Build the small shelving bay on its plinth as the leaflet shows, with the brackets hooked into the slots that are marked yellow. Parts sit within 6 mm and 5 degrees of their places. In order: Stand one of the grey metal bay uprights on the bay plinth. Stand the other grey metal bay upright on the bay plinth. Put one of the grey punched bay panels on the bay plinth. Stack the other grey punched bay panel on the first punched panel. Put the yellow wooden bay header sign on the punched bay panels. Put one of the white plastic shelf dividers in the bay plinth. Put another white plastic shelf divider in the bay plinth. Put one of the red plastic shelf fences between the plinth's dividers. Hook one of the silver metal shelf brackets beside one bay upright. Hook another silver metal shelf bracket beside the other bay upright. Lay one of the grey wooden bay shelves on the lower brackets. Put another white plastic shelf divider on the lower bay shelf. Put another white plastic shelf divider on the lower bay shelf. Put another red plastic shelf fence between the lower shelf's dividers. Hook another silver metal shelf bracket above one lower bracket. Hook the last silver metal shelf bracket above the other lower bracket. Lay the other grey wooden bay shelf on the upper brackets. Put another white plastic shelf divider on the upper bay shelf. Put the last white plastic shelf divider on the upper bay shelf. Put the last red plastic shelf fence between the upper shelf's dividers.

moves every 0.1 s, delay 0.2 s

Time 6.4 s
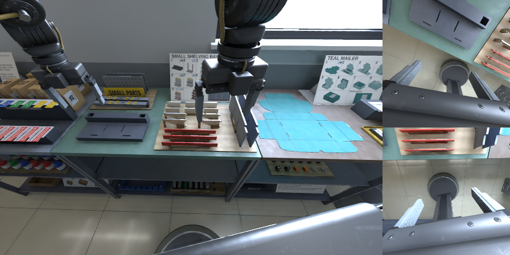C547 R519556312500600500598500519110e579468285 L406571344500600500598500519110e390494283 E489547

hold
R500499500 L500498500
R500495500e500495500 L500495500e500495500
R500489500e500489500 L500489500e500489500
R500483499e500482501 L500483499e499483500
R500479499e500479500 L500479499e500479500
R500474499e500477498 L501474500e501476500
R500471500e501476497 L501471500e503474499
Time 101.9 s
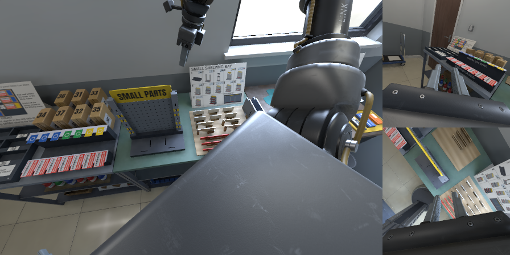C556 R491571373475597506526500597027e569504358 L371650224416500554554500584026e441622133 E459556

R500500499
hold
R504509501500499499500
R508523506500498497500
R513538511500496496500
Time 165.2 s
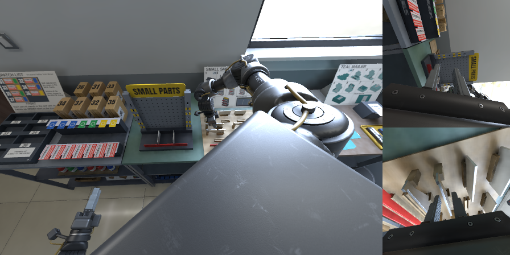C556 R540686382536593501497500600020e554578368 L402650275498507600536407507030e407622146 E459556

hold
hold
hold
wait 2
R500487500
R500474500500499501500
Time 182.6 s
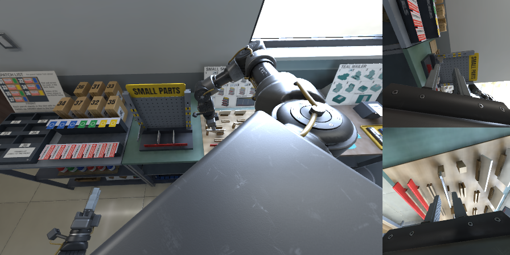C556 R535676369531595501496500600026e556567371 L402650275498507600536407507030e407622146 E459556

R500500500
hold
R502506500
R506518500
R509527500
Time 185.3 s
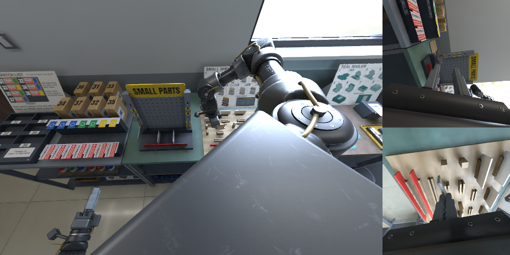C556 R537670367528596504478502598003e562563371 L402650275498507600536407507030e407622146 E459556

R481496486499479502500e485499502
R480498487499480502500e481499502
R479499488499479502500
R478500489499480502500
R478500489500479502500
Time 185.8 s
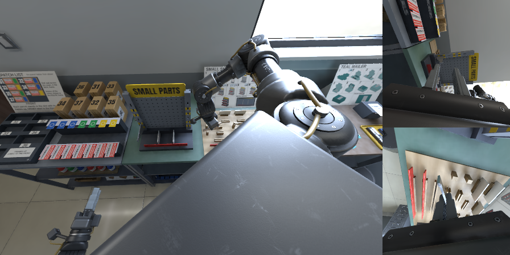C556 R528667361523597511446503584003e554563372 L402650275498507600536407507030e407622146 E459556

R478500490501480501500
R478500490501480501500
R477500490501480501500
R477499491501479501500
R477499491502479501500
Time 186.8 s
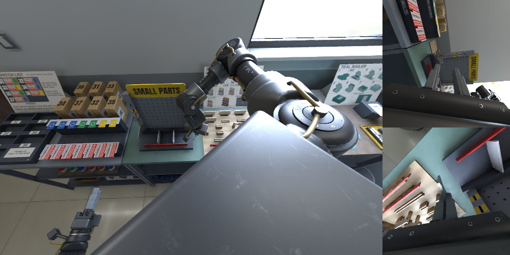C556 R504667351506596526403499526003e534565371 L402650275498507600536407507030e407622146 E459556

R481499502503480499500
R485500506503482499500
R491501506502488500500
hold
R500500501
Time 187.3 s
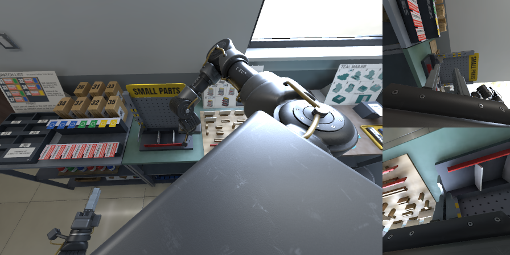C556 R496666352499595530400500497003e529566370 L402650275498507600536407507030e407622146 E459556

hold
hold
hold
R500500502
R500500504
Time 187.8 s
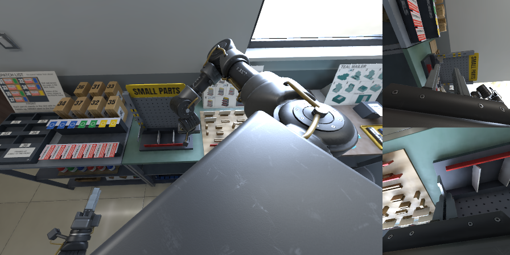C556 R496666352498595531400499495003e530566370 L402650275498507600536407507030e407622146 E459556

R500500506
R500499507
R500499507
R499500507
hold
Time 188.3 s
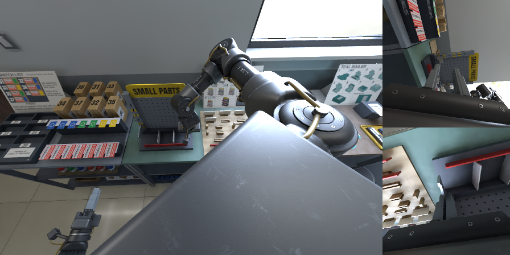C556 R496666355498595531400499495003e532565371 L402650275498507600536407507030e407622146 E459556

R500500502
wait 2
R500502500
R500504500
R500506500
R500507500
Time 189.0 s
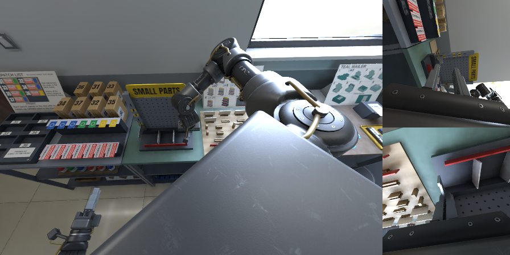C556 R496667356498595531400500495003e533566371 L402650275498507600536407507030e407622146 E459556

R500505500
hold
hold
hold
R500501500500500500523
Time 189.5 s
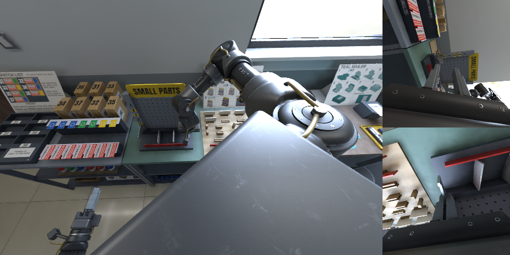C556 R496669356498595531400499495003e533567371 L402650275498507600536407507030e407622146 E459556

hold
hold
hold
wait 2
R500486496
R503473492499500500504e496479503
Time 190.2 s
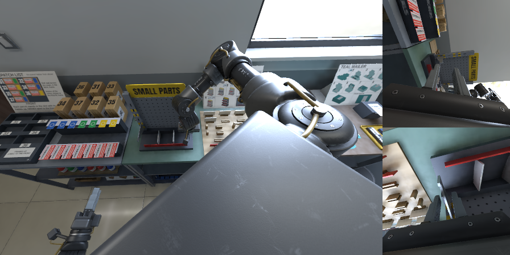C556 R496669356498595531400499495026e533568371 L402650275498507600536407507030e407622146 E459556

R517470493497501500500
R534477498495502500500
R550488505494502500500
R557497509494501501500
R560503511494501501500
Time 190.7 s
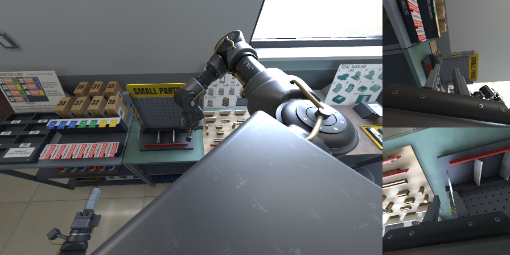C556 R505658355498596527400499497030e547559373 L403650275498507600536407507030e408622146 E459556

R558504511494501501500
R557503511495501500500
R558502511495501500500
R559501511495501500500
R559500511496501500500
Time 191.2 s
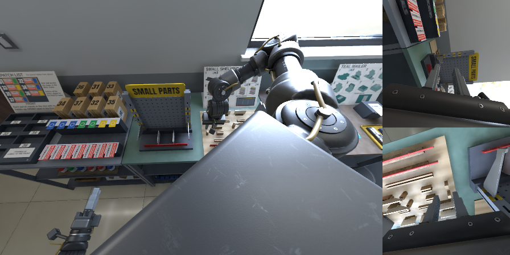C556 R532660360498598518400498498030e587557363 L402650274498507600536407507030e407622146 E459556

R559499512496500500500
R559498511496500500500
R559497511496500500500
R557495511497500500500
R558494512497500500500e530498463
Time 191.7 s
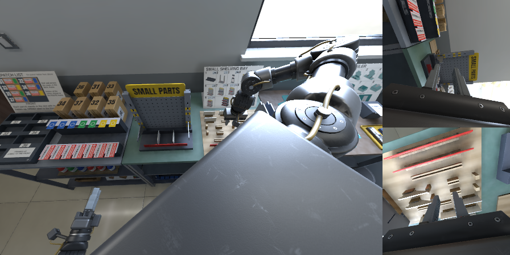C556 R561659365498599510400498499030e613554344 L402650274498507600536407507030e407622146 E459556

R559493512497500499500e526500466
R558493512497500499500e520500472
R558492512497499499500e515498477
R558492513497499499500e511498482
R557492514498499499500
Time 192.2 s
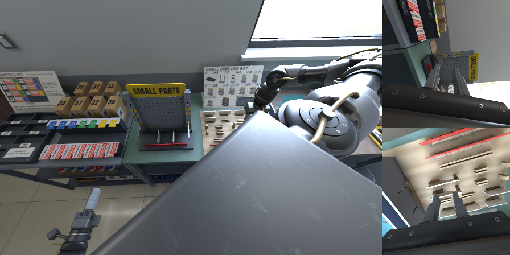C556 R590656371498600505400498499030e625553328 L402650275498507600536407507030e407622146 E459556

R557494515498499499500
R556498515498499498500
R546509513
R532518510499499498500
R516516506
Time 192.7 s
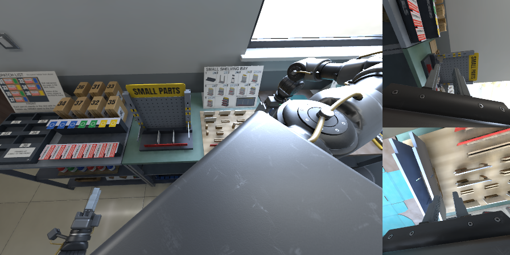C556 R618654378499600500400499498030e626552327 L402650275498507600536407507030e407622146 E459556

hold
hold
R500499499
hold
hold
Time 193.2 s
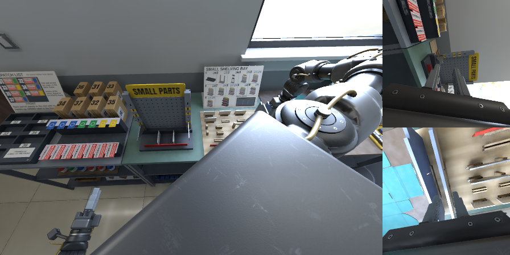C556 R624659380500600500400500497030e624552330 L402650274498507600536407507030e407622146 E459556

hold
hold
R500511499
R500523499
R500531500
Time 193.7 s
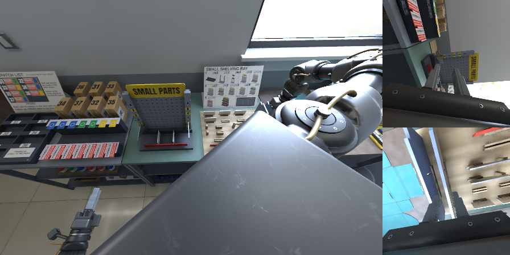C556 R624660380500600500400500497030e624553331 L402650275498507600536407507030e407622146 E459556

R500532501
R500528500
R499521499
R500511499
R500504499
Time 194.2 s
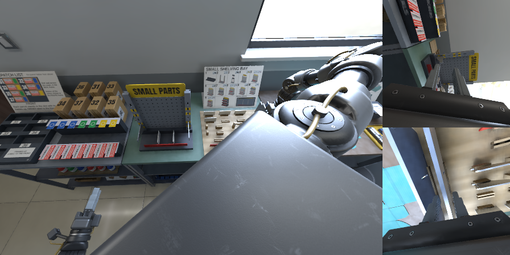C556 R624673379500600499400500497030e617555340 L402650274498507600536407507030e407622146 E459556

hold
R499500500500500500470
hold
hold
hold
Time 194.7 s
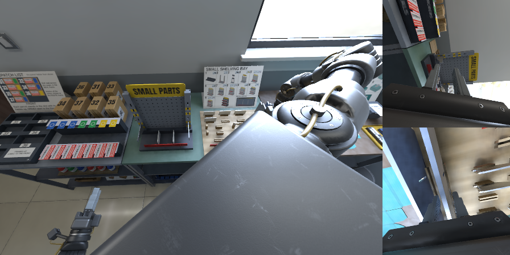C556 R624675379500600500400500497010e616556341 L402650275498507600536407507030e407622146 E459556

hold
hold
R500489500 L509497504504505501506
R500477499 L519494508507510503500
R498468499500502501500e517487480 L528491512510514504500
R494465497499505501500 L532490514511515504500
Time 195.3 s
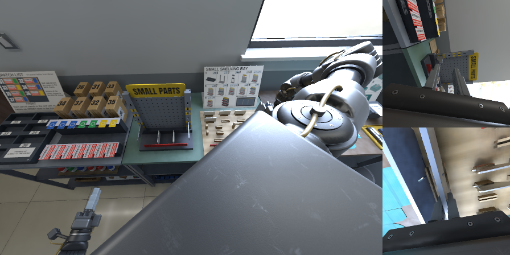C556 R624673379501600500400500497008e619555338 L404649275502504600537407503035e407623147 E459556

R479465493497510501500 L535489515511515504500
R462468489496515502500 L535489516511515504500
R450474485495517502500 L535489515511516504500
R446479482494517502500 L535489515511516504500
R445484481493516502500 L535489514511516504500
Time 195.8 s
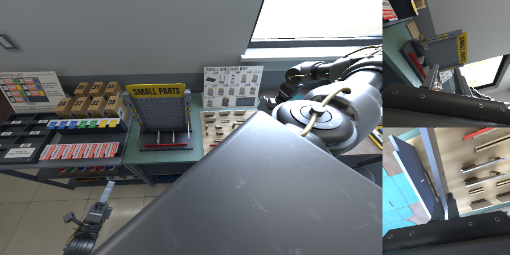C556 R614657376498600496401499512008e624550330 L421644283527487595541412476036e404627158 E459556

R443485481493515503500 L536489515511516504500
R443487481493515502500 L536490515511516504500
R443487481493515502500 L536489515511516504500
R443487480492515502500 L535489514511515504500
R443487479491515502500 L535489513511515504500
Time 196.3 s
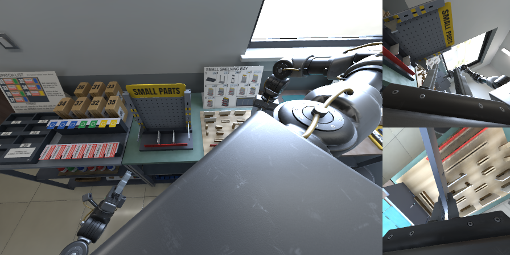C556 R585649366493599486409499541008e622551334 L440639291554471579536423447036e401631174 E459556

R443487479491514501500 L535490513511516504500
R444488479491514501500 L533490513510516505500
R443487478491513501500 L530490512510515505500
R444487477490513501500 L526490510509513504500
R445486477490513501500 L516493506506508502500
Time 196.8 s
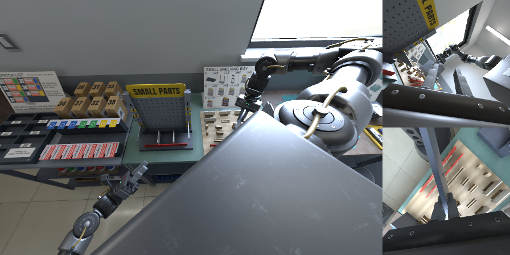C556 R561643358487596476420504560008e614552343 L455634297573464558525435428036e397631196 E459556

R445486476490513500500 L507497502
R445485475489513500500
R445484475489513499500e469500525
R445484476489512499500e467498522
R446484476489512499500
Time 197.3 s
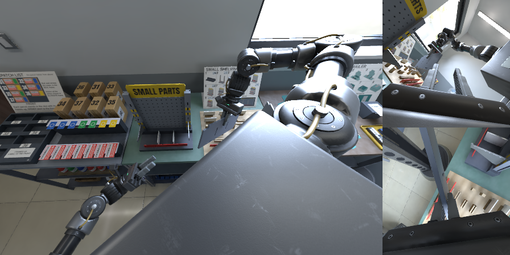C556 R534637347481591464435516575008e601553355 L461632299579462548520441421036e397630202 E459556

R447484475489512499500
R447483474489512498500
R448482473489511498500
R448482472489511497500
R449481472489511497500e459499516
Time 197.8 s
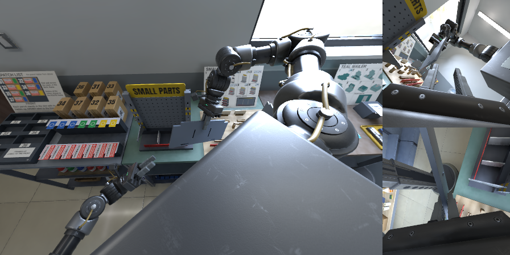C556 R508629335475585453453532582008e583554365 L461631299579462549520441422036e396630202 E459556

R449481473489511497500
R450480472488511497500
R452481471488510496500
R458481474490509496500
R466484478492507496500
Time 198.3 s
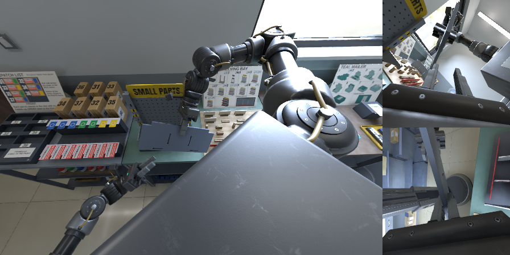C556 R483620321470577443471550582008e562555371 L461632299579462549520441422036e397630202 E459556

R480490486495505498500
hold
hold
hold
hold
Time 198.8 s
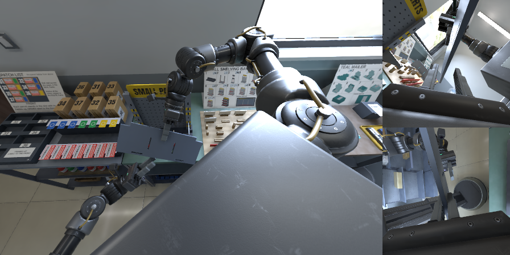C556 R472615314468572439481558579008e554556372 L461632299579462549520441422036e397630202 E459556

hold
L499500499
hold
L502499500
L510495505
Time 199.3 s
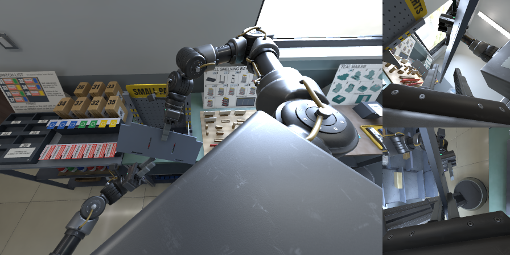C556 R472615314468572439481558579008e554556372 L461632299579462549520441422036e397630202 E459556

R500499500499500500500 L518491511501501500500
L524489514
L525488515
L523489513
L518491510e506502511
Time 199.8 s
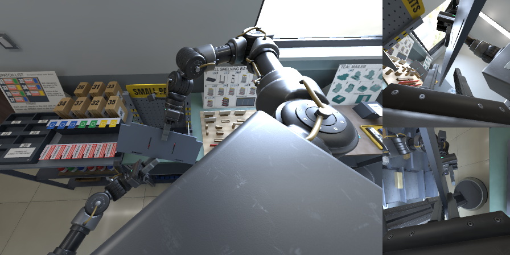C556 R472615314468572438481559579008e554556372 L468629303579461547519442421036e401632207 E459556

L510495505
hold
hold
L499500500500500500464
L500500500
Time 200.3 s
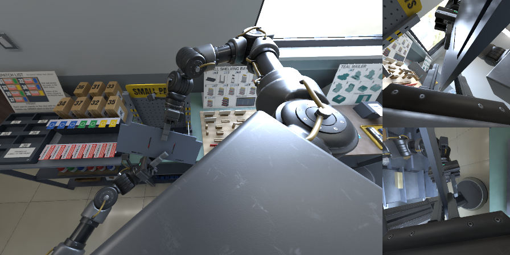C556 R472615314468572438481559579008e554556372 L474625306579461548519442421036e402632210 E459556

hold
hold
hold
hold
hold
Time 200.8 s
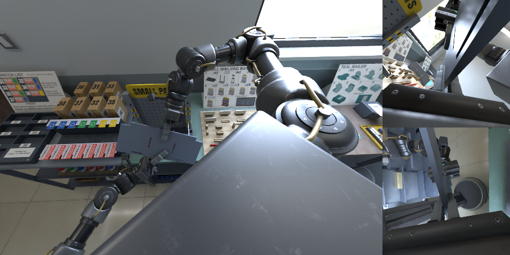C556 R472615314468572439481558579008e554556372 L474625307579461548519442421008e402632210 E459556

hold
R500500499500500500522
hold
hold
hold
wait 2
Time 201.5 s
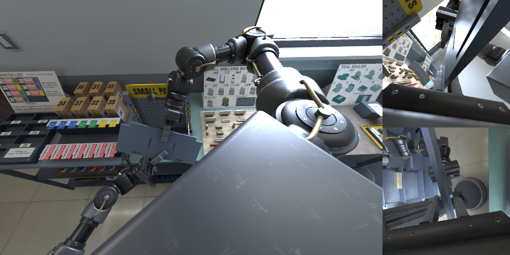C556 R472615314468572439481558579030e554556372 L474626307579461548519442421008e402632211 E459556

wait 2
R505490509
R509479517e516484498
R512472524e520478498
R515474525501500500496 L500501500499499500500
R524488529504501499500 L496507504494498498500
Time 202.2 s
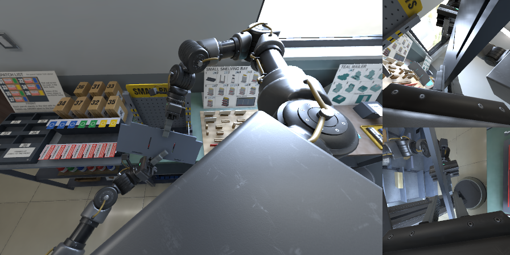C556 R475609319468572439481558579030e559551372 L474625307579461548519442421008e403632210 E459556

R534506531507502497500 L492516510488497495500
R539523532510502495500 L491521518483496493500
R539533531511502495500 L494524524481495493500
R537539531511502494500 L496525528481494493500
R535540532511502494500 L495526529481494493500
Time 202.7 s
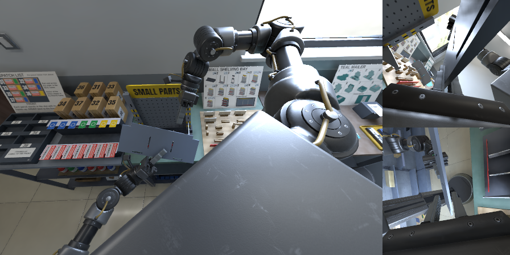C556 R490613334470581449486549586026e573549369 L471634313573467559518425436008e407634210 E459556

R532540533511502493500 L495527528481495493500
R530540535511502492500e507505498 L494527528481495493500
R528540537511502492500e503504500 L494528528481494493500
R527539540511501491500 L493528529481494493500
R526538542510501491500 L494527530481494493500
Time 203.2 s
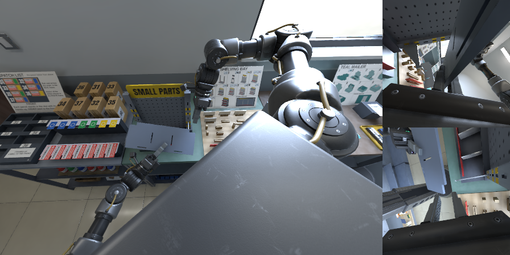C556 R506632351479591465493535594026e579552367 L469647327564480574512407465008e416637214 E459556

R524538543510501491500 L495526532482494493500
R523538544511500490500 L495524533482494493500
R521537545511499490500 L496519532484495494500
R519536545510499490500 L498511521490497496500
R518537545510499489500e474511506
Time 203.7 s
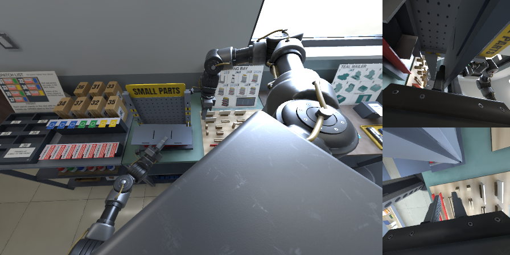C556 R519653374495598482498518598026e574556368 L466660344555499584501400498008e423636225 E459556

R517538543511499489500e471513506
R516539540511498489500
R513540531509498490500 L499498499500500500500
R509537521508498491500
R504524511505498494500
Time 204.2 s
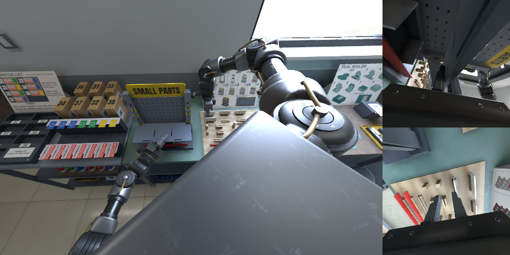C556 R527672393514599497497504600026e560564371 L466660345554500584500400501008e424635227 E459556

R500510504503499498500
hold
hold
hold
hold
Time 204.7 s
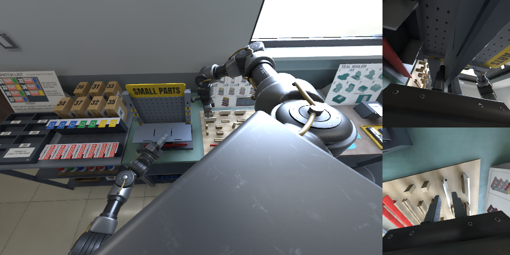C556 R528676395517599501496500600026e556568371 L466660345554500584500400501008e424635227 E459556

L500500500
hold
R500499499
L500499504
L500500510
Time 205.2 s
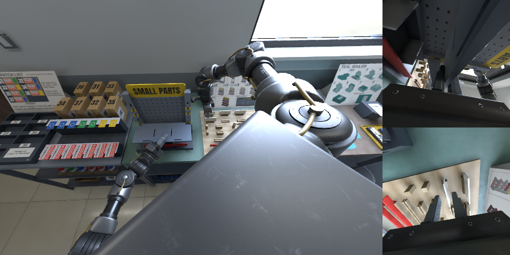C556 R528676395517599501496500600026e556568370 L466660345554500584500400501008e424635227 E459556

L500499513
L500500511
L499500509
L499499508
L500499508
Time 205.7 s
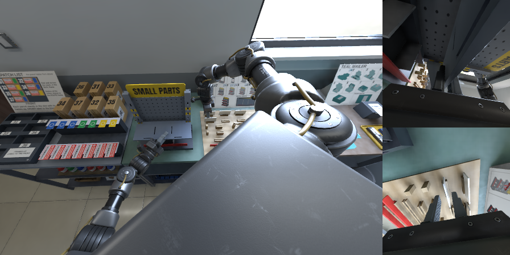C556 R528676395517599501496500600026e556568370 L466661350554500584500400501008e425633232 E459556

L500500508
hold
hold
hold
hold
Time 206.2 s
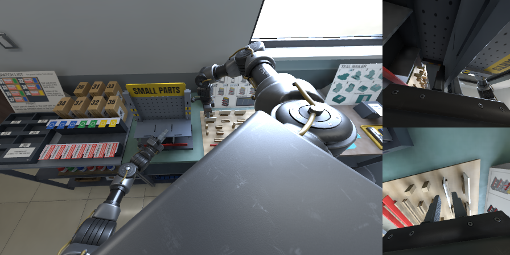C556 R528676395517599501496500600026e556568371 L465661353554500584500400501008e425631236 E459556

hold
L500499501
hold
hold
L500501501
L500504501
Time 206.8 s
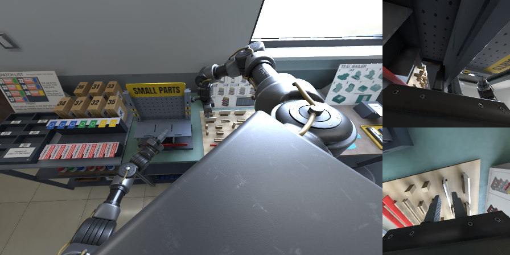C556 R528676395517599501496500600026e556568371 L465660353554501584500400501008e425631237 E459556

L500506501
L500507500
L500505500
hold
hold
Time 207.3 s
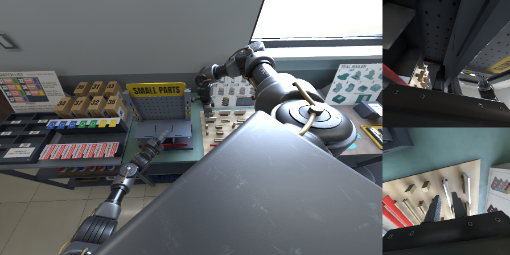C556 R528676395517599501496500600026e556568371 L466663353554500584500400500008e426631238 E459556

hold
hold
hold
hold
L499501501500500500522
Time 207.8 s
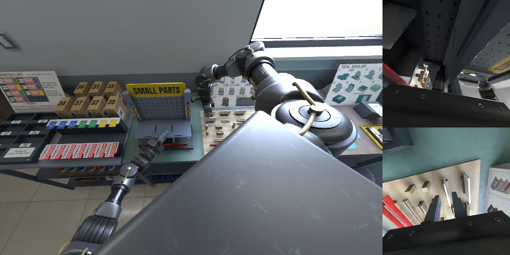C556 R528676395517599501496500600026e556568371 L466663353554500584500400500008e426631238 E459556

hold
hold
hold
hold
hold
hold
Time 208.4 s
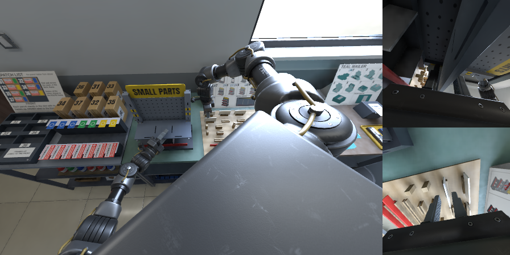C556 R528676395517599501496500600026e556568370 L465663353554500584500400500030e426631238 E459556

hold
hold
L500501499
hold
hold
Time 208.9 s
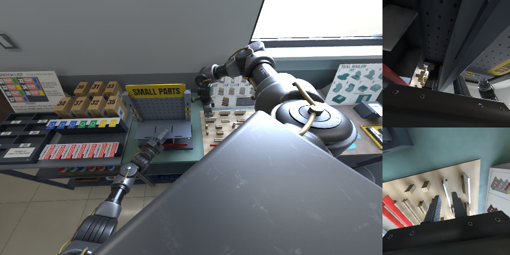C556 R528676395517599501496500600026e556568370 L465663353554500584500400500030e426631238 E459556

hold
L493500489
L486500477
L479501468
L478498466500500500500e479509462
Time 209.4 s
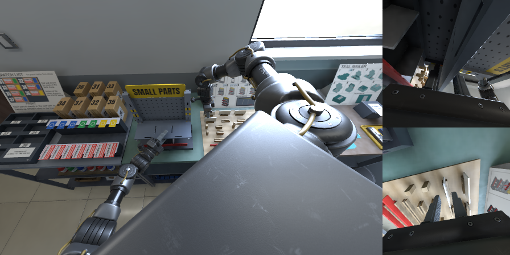C556 R528676395517599501496500600026e556568370 L462663347554500584500400500030e424633233 E459556

L473498462498497501500e479509454
L470498459497495502500
L466497457496493502500
L464494457495492503500
L463493456494491503500
